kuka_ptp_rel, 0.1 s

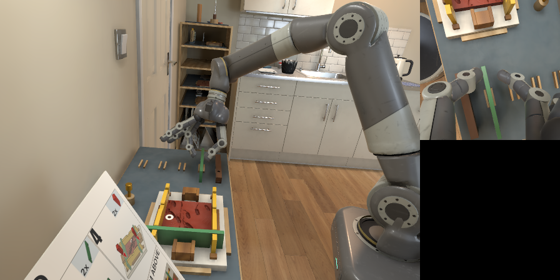R joints 25 24 0 94 1 87 -66, 583 -111 109, 5 45 -89, 99 6 9, 24, tips 0 -25 176, 30 124 157, 0 23 178, -30 124 157. Torso joints 562. Base. Camera 327 604 488, 28 -87 -40, -94 -34 8

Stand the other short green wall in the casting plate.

PTP_REL {A1 2.08, A2 3.71, A3 0.93, A4 -4.85, A5 -2.78, A6 4.96, A7 -5.91}
GRIP(24.4)
